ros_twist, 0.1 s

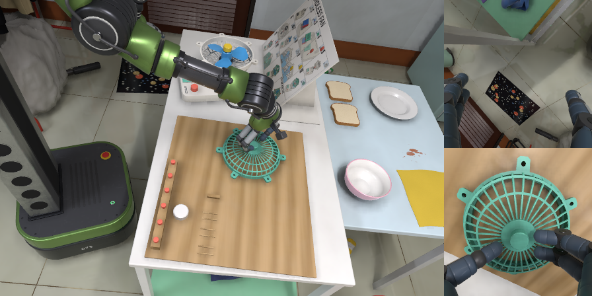R 614 -390 862, -5 -1 -100, -95 -31 5, 36, tips 0 -27 130, 12 27 130, -12 26 131. L 420 307 749, 37 11 -92, -89 -25 -39, 126, tips 0 75 145, 12 -74 147, -12 -74 147. Base. Camera 258 -885 1578, 28 55 -79, 94 -32 11

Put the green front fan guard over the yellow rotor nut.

right_twist: {linear: {x: 0.000, y: -0.002, z: -0.028}, angular: {x: 0.00, y: 0.00, z: 0.00}}
right_gripper: {position: 0.036}
right_thumb: {thumb_x: 0.000, thumb_y: 0.000, thumb_z: 0.000}
right_index: {index_x: 0.000, index_y: 0.000, index_z: 0.000}
right_middle: {middle_x: 0.000, middle_y: 0.000, middle_z: 0.000}
left_twist: {linear: {x: 0.000, y: 0.000, z: 0.000}, angular: {x: 0.00, y: 0.00, z: 0.00}}
left_gripper: {position: 0.126}
left_thumb: {thumb_x: 0.000, thumb_y: 0.000, thumb_z: 0.000}
left_index: {index_x: 0.000, index_y: 0.000, index_z: 0.000}
left_middle: {middle_x: 0.000, middle_y: 0.000, middle_z: 0.000}
cmd_vel: {linear: {x: 0.000, y: 0.000}, angular: {z: 0.00}}
